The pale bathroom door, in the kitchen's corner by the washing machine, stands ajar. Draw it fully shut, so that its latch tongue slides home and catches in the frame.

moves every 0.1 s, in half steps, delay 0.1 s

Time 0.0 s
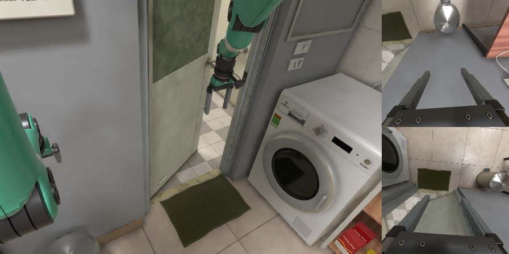C539 R539641451500600500414500448080e538536407 L407640367475588541414500448080e453566292

hold
B500498502
B498493506
B496486511
B494479517
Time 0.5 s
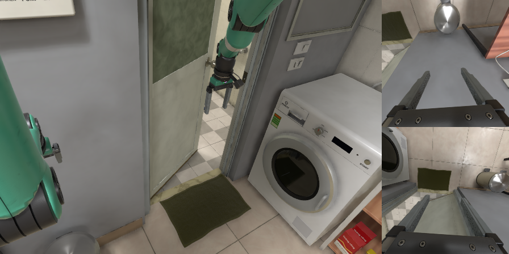C539 R539641452500600500415500447080e538536408 L408640367474588541415500447080e454566292

B493472523
B492465529
B491459533
B490453538
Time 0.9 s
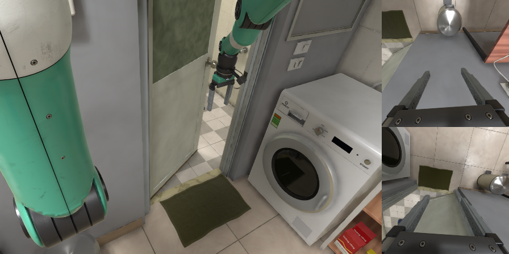C539 R542641459500600500419500441080e544536414 L418640364472588539419500441080e467566293

B488448542
B487444546
B487440550
B487436553
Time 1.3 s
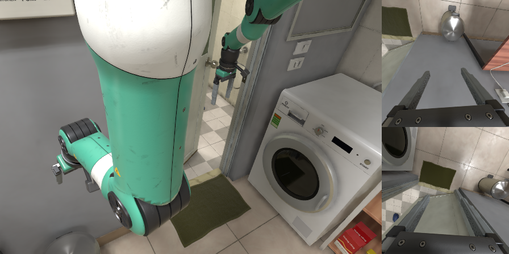C539 R546641474500600500429500430080e555536432 L438640362466588534429500430080e499566300

B486433555
B485430556
B485429557
B486429558
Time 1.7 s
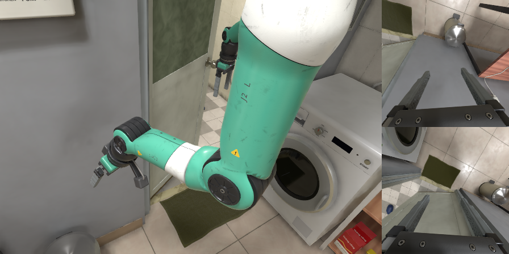C539 R548641489500600500440500420080e562536446 L457640363462588529440500420080e523566308

B486429559
B485429558
B485431556
B486434554
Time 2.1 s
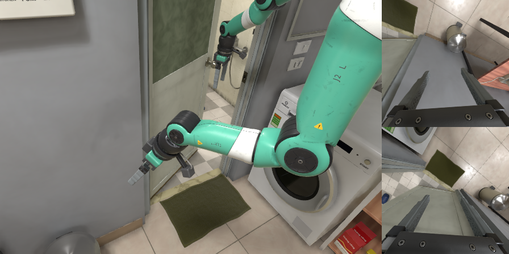C539 R547641508500600500455500411080e568536468 L480640367457588522455500411080e554566325

B487436552
B487440550
B488444546
B489449542
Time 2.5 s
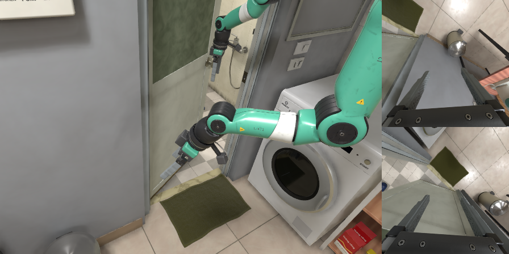C539 R543641524500600500469500405080e570536488 L498640374454588515469500405080e579566345

B489454538
B490460533
B492466528
B494473522
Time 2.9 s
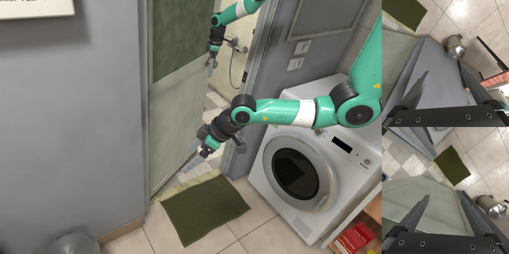C539 R539641534500600500480500402080e570536503 L511640381453588510479500402080e595566362

B495480517
B496487511
B498493505
hold
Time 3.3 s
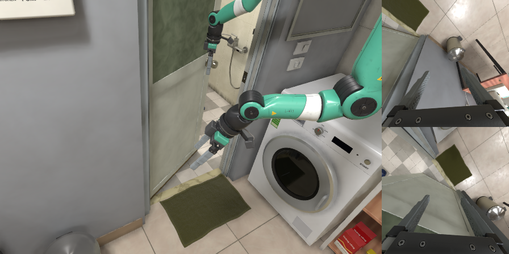C539 R537641539500600500484500401080e570536510 L516640384452588508484500401080e602566370

hold
hold
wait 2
R500502500e500502500 L500502500
R500508500e500508500 L500508500e500508500
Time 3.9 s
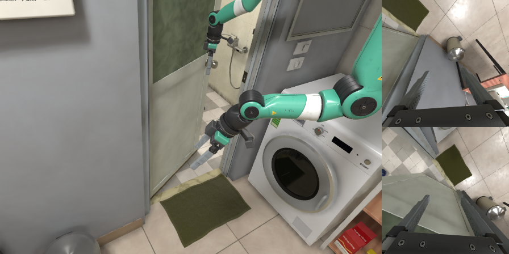C539 R537641539500600500484500401080e570537510 L516640384452588508484500401080e602566370

R500516500e500516500 L500516500e500516500
R500526500e500526500 L500526500e500526500
R500536500e500536500 L500534500e500536500
R500544500e500544500 L500544500e500546500
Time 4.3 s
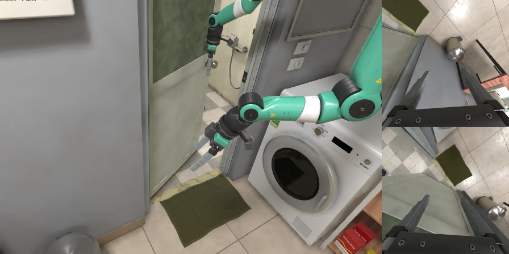C539 R537643539500600500484500401080e570539510 L516642384452588508484500401080e602569371

R500552500e506560494 L500552500e500550500
R498560502e510568492 L500560500e498552500
R500566500e510572490 L500564500e498554500
R500566500e508570492 L500566500e498556500
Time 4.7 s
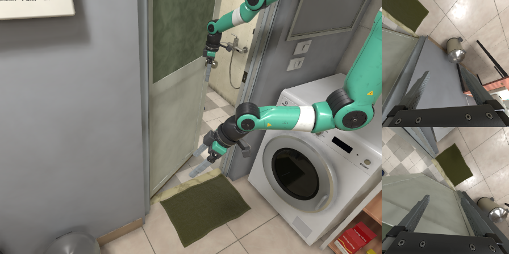C539 R537653539500600500484500401080e571551509 L516652384452588508484500401080e602579371

R498564502e506564496 L500562500e498556500
R496558502e502558498 L500558500e500556500
R498560502e502560498 L500558500e500556500
R498560502e500558500 L500558500e500556500
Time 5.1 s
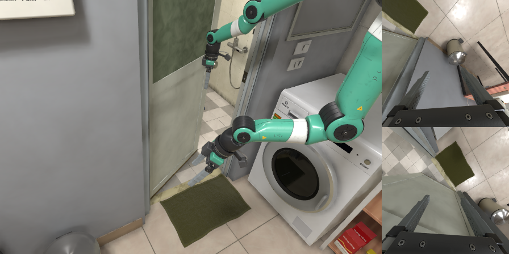C539 R538662539499600501484501401080e571559509 L516662384452588508484500401080e602587371

R498560502e502558500 L500558500e500556500
R498558502e500558500 L500556500e500556500
R498558502e500558500 L500556500e500556500
R498560502e500558500 L500558500e500556500
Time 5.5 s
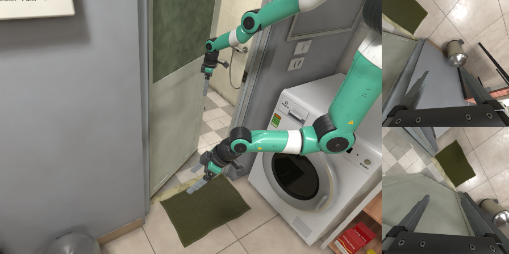C539 R537672539499600501484501401080e571569509 L516672384452588508484500401080e602597371

R498560502e502560498 L500560500e500556500
R498560502e502560498 L500560500e500556500
R498560500e502560498 L500558500e500556500
R498562500e502560498 L500558500e500556500
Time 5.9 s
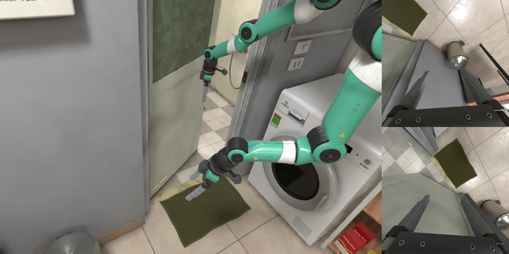C539 R537682539499600501484501401080e571579509 L516682384452588508484500401080e602607371

R498558500e500556500 L500556500e500556500
R498558502e500556500 L500556500e500556500
R498560502e502558500 L500558500e500556500
R500560502e502560498 L500560500e500556500
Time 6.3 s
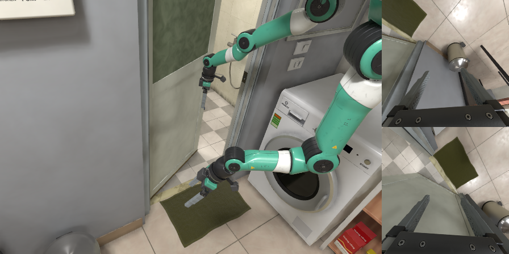C539 R537692539499600501484501401080e571589509 L516691384452588508484500401080e602617371

R500560502e502558500 L500558500e500556500
R498560502e502558500 L500558500e500556500
R498560502e502560498 L500558500e500556500
R498560500e502560498 L500560500e500556500
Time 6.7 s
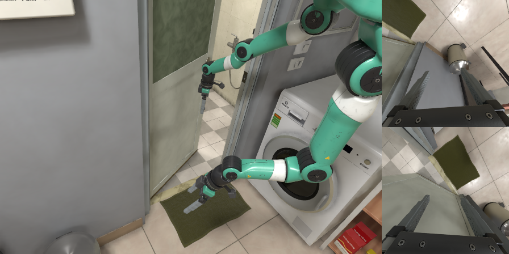C539 R537702539499600501484501401080e571599509 L516701384452588508484500401080e602627371

R498558500e500556500 L500558500e500556500
R498558502e500556500 L500556500e500556500
R498558502e500558500 L500556500e500556500
R500560502e502558498 L500558500e500556500
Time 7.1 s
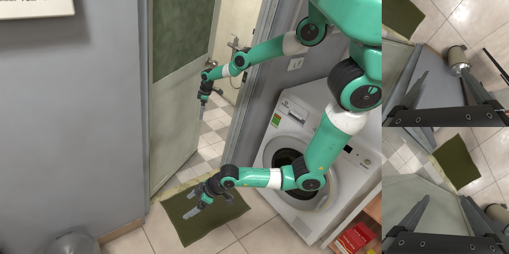C539 R537713539499600501484501401080e571612509 L516713384452588508484500401080e602639371

R500558502e500556500 L500556500e500556500
R498552502e496550504 L500550500e502556500
R498544502e488532510 L500542500e504552500
R498534500e490524508 L500534500e504540500
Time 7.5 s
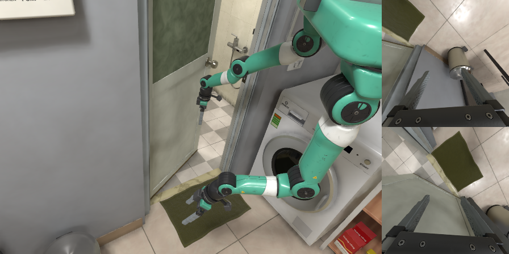C539 R537722539499600500484500401080e571619509 L516721384452588508484500401080e602647371

R500524500e494518504 L500524500e502526500
Re500512500 L500514500
hold
hold
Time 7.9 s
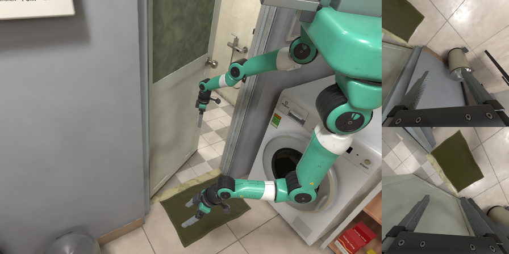C539 R537727539500600500484500401080e569622510 L516725384452588508484500401080e602652371

R502502498 L500502500
hold
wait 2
R496504504500506504500
R494506510500514508500
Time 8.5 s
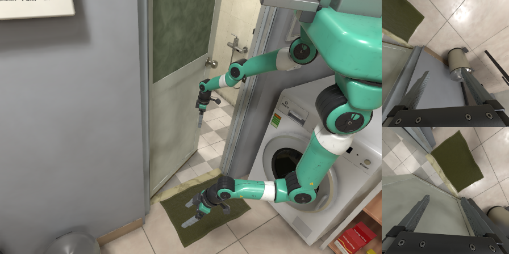C539 R537727539500600500484500401080e569622510 L516726384452588508484500401080e602652371

R490508518500526516500
R488508526500534520500e532528500
R486506532500540524500e542538494
R486502534500542526500
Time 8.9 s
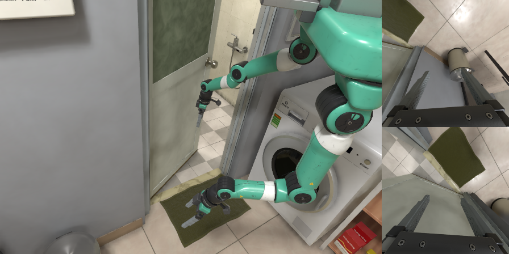C539 R536728541493600500472498404080e573625510 L516726384452588508484500401080e602652371

R490498534500542526500
R490496536500542526500
R492492536500540526500
R492488538500540526500
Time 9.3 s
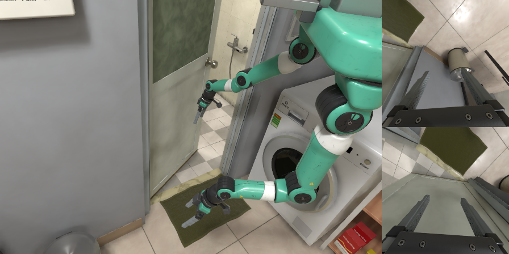C539 R534728548477597504447491415080e582633508 L516726384452588508484500401080e602652371

R496482538500540526500
R498480540498542526500
R500476540500540526500
R502472542500540526500
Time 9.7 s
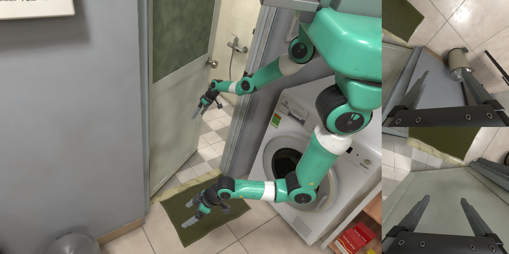C539 R533725555464593511431481430080e588638506 L516726384452588508484500401080e602652371

R504468542500540528500
R508466542498540528500
R510462542498540528500
R512460542500540528500
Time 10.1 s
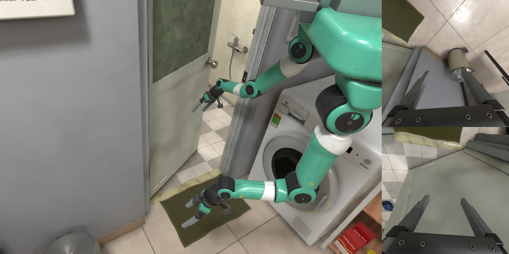C539 R534719562453586520420469448080e594642502 L516726384452588508484500401080e602652371

R514458542500540528500
R516456544500540528500
R518452544498540528500
R520450546498540528500
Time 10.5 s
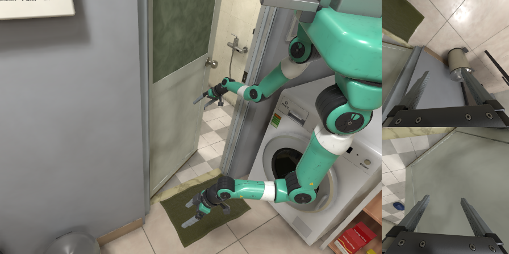C539 R536713568447579530417457466080e598644500 L516726384452588508484500401080e602652371

R522448544498540528500
R524446544500540528500
R526444544500538530500
R526442546500538530500
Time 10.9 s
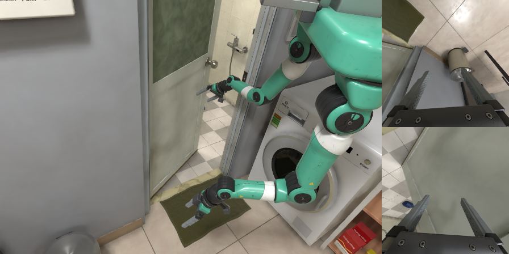C539 R539704576443570543419443486080e601646497 L516726384452588508484500401080e602652371

R530442546498538530500
R530440546500538530500
R532440546500536532500
R532438546500536532500
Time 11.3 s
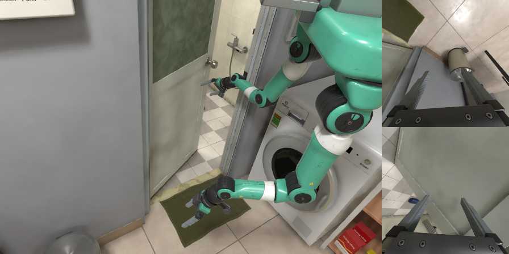C539 R544694584443561555429429504080e604648494 L516726384452588508484500401080e602652371

R534436548500536532500
R536436548500536534500
R536436548502536534500
R538434548502534534500
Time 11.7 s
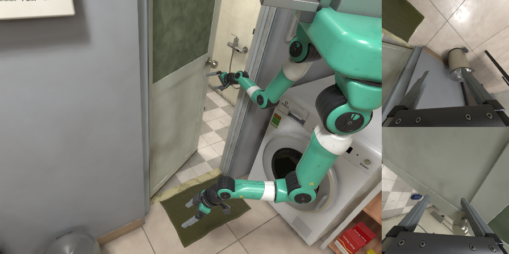C539 R550683592445550567446417518080e606648493 L516726384452588508484500401080e602652371

R538432548504534534500
R536432548504532536500
R532438542504528532500
R528448536504524528500
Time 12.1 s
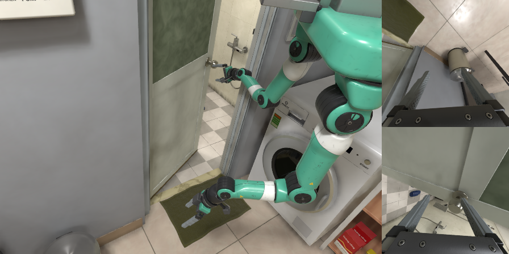C539 R556672600451538578469408525080e607648494 L516726384452588508484500401080e602652371

R522460528504518520500
R514472518502512514500
R508484510
hold
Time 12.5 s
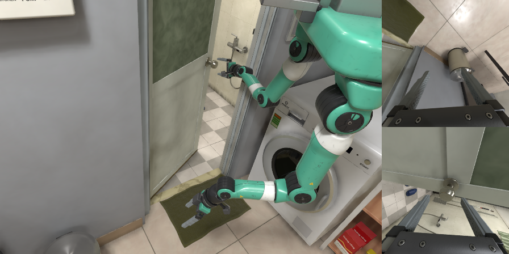C539 R560664605455530584485405526080e607648495 L516726384452588508484500401080e602652371

hold
hold
R484512530
R470522560502500500496
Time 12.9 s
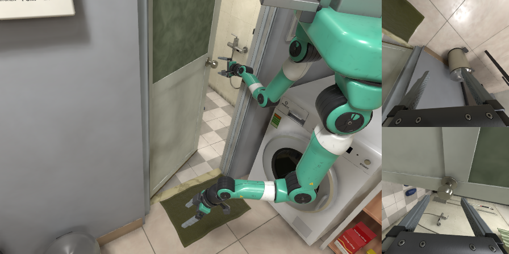C539 R561663605456530585486404526080e607648495 L516726384452588508484500401080e602652371

R460526580
R460524578500500500490
R470520560500500500500
R480514540
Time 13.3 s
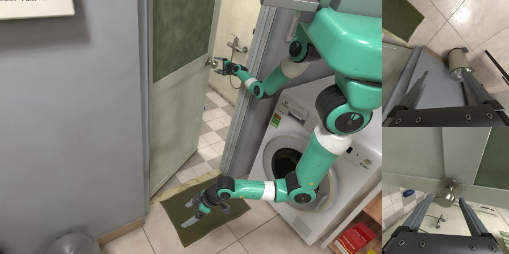C539 R554668618456529585487404525070e601640510 L516726385452588508484500401080e602652371

R492508522
hold
R500502504
R500502502500500500460
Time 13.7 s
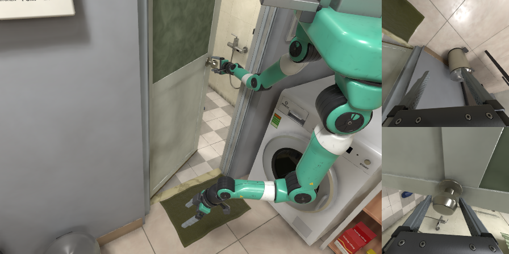C539 R553669622456529585486404525070e600637513 L516726384452588508484500401080e602652371

R500500500500500500460
R500500500500500500460
R500500500500500500460
R500500500500500500460
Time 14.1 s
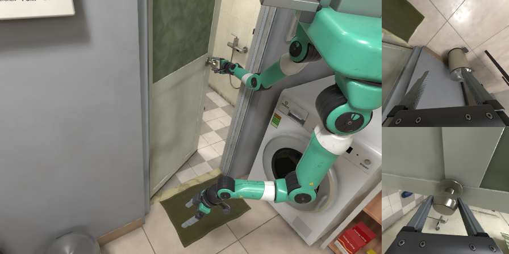C539 R553669622456529585486404525053e600637513 L516726384452588508484500401080e602652371

R500500500500500500490
R500500500500500500490
R500500500500500500490
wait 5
R510500490500502500500
R522500480500504500500
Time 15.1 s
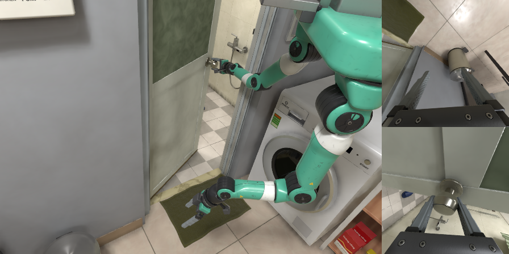C539 R553669622456529585486404525051e600637513 L516726384452588508484500401080e602652371

R542500462500506500500
R556500446500506500500
R570500430500508500500
R578500418502510502500
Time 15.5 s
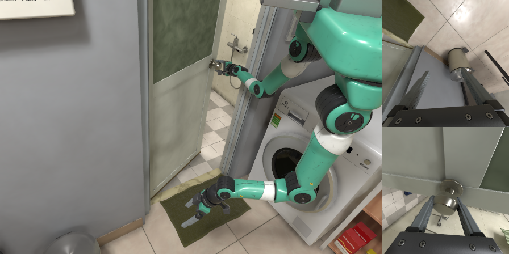C539 R560669615459530586487405527052e603642506 L516726385452588508484500401080e602652371

R580500410502512502500
R580500404502512502500
R576500400504512502500
R572498398504512500500
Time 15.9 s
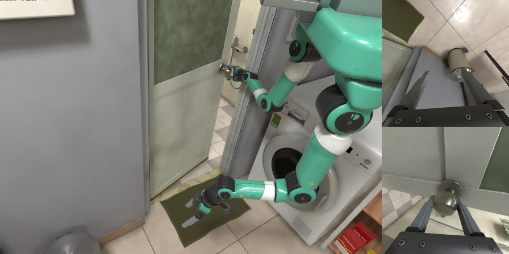C539 R574669599465531588489405529051e610650488 L516726385452588507484500401080e602652371

R566498402504510500500
R558498408504508498500
R548498418504508498500
R538498428506506496500
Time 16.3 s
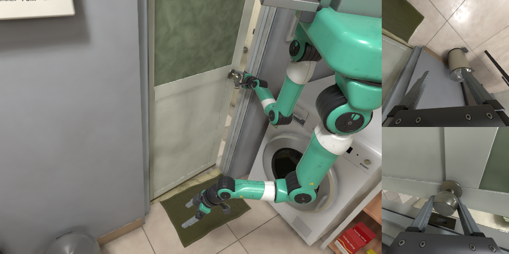C539 R586669582471530591493405530051e615652468 L516726384452588507484500401080e602652371

R530498438506504496500
R524498448506502496500
R518498456504502494500
R514498464504502494500
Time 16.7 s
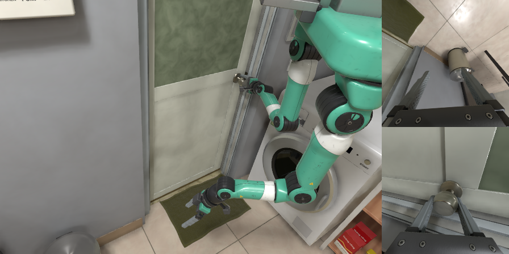C539 R592669572474530592495405530051e617651455 L516726384452588508484500401080e602652371

R510498472
R508498476
hold
R504498484
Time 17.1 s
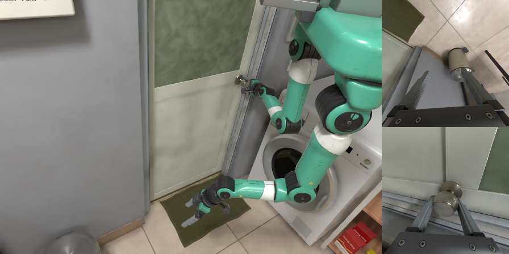C539 R594669568476530592494404529051e617650450 L516726385452588508484500401080e602652371

R504498484502500496500
hold
hold
hold
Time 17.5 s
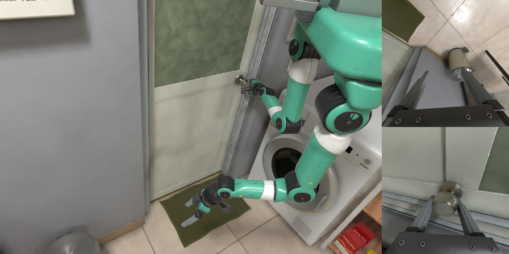C539 R594669568476529592494404529051e617650450 L516726385452588508484500401080e602652371

hold
R500498494
R498498502
R496498506
R494498510
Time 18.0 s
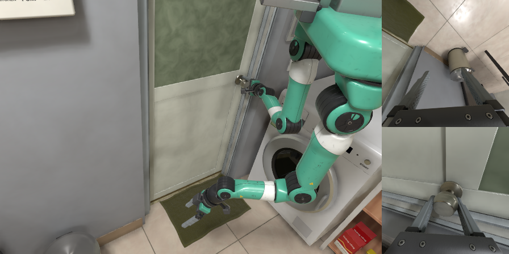C539 R594669568476529593494404529052e618650451 L516726384452588508484500401080e602652370

hold
hold
hold
hold
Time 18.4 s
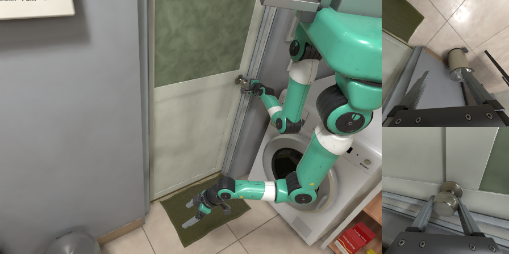C539 R593669569476529593494404529051e618650451 L516726384452588508484500401080e602652370

hold
hold
R500498498
R500498494502498498528
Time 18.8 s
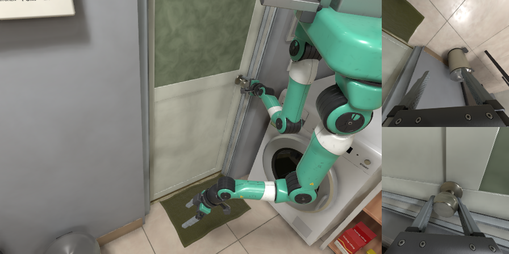C539 R593669569476530593494404529051e618650451 L516726384452588508484500401080e602652371

R502498490
hold
hold
hold
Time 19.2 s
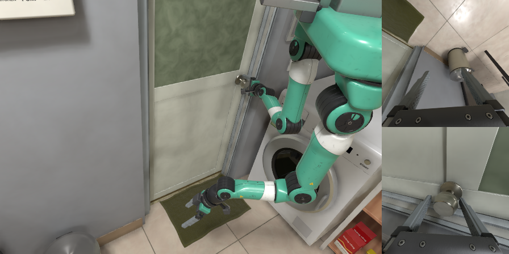C539 R594669568476529593493404528078e617650450 L516726384452588508484500401080e602652371

hold
R500498496
R504494482
R510488462
R518480436
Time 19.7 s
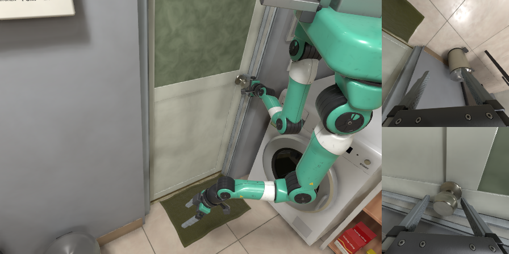C539 R594668566476529593493404528079e618649447 L516726385452588508484500401080e602652371

R522474418
R520474418
R518478430
R510484458
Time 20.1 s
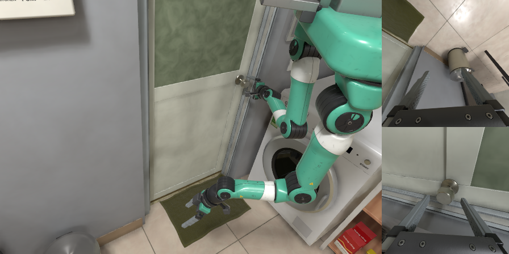C539 R597665555476529592492404528079e617645437 L516726384452588508484500401080e602652371

R506492480
hold
hold
hold
